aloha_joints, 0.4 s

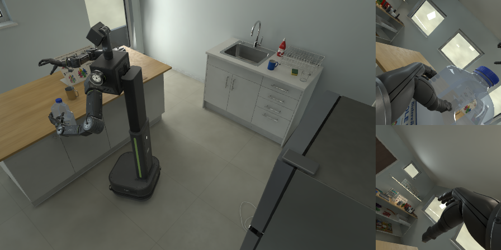R joints 75 18 -76 124 -6 -66 75, 486 133 1374, 68 50 -53, 43 31 85, 80, tips 13 -7 104, 17 85 106, 3 86 105, -10 87 103, -24 86 87. L joints -52 55 18 113 1 35 135, 359 303 1134, 28 -96 -1, -96 -28 0, 61, tips 13 -2 105, 17 -76 106, 2 -76 105, -12 -77 102, -24 -76 91. Torso joints 925. Base. Camera -820 1452 2287, 15 -73 -66, -97 -23 4
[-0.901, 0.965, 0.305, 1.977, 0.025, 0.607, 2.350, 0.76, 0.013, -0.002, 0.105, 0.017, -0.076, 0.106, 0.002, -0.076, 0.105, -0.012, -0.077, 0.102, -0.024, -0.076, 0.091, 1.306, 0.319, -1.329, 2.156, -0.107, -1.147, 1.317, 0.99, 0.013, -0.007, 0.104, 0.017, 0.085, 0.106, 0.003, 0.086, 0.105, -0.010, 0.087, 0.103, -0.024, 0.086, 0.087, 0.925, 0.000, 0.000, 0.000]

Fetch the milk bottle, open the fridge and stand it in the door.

[-0.909, 0.968, 0.312, 1.983, 0.029, 0.604, 2.357, 0.58, 0.021, -0.044, 0.095, 0.017, -0.057, 0.105, 0.003, -0.064, 0.104, -0.011, -0.071, 0.102, -0.022, -0.072, 0.092, 1.306, 0.320, -1.329, 2.159, -0.107, -1.150, 1.316, 0.98, 0.013, -0.007, 0.105, 0.017, 0.085, 0.106, 0.003, 0.086, 0.105, -0.011, 0.087, 0.103, -0.024, 0.086, 0.087, 0.926, 0.000, 0.000, 0.002]
